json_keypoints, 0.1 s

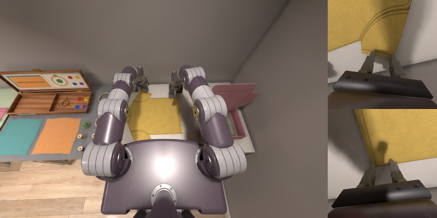R 559 -85 817, -1 0 -100, -3 100 0, 42. L 623 156 814, 8 -4 -100, 47 88 0, 42. Base. Head 0 62. Camera 10 0 1647, 47 0 -88, 0 -100 0
{"right": {"points": [561.0, -84.2, 937.3, 560.4, -115.6, 817.4, 558.4, -53.9, 817.2]}, "left": {"points": [612.9, 161.4, 933.9, 637.5, 183.8, 814.5, 608.0, 129.0, 814.4]}, "base": [0.0, 0.0, 0.000], "head": [-0.002, 1.081]}

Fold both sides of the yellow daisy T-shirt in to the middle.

{"right": {"points": [560.5, -84.0, 932.1, 560.6, -115.3, 812.2, 558.5, -53.6, 812.0]}, "left": {"points": [612.9, 161.8, 929.9, 638.2, 183.9, 810.6, 608.3, 129.5, 810.3]}, "base": [0.2, 0.0, 0.001]}
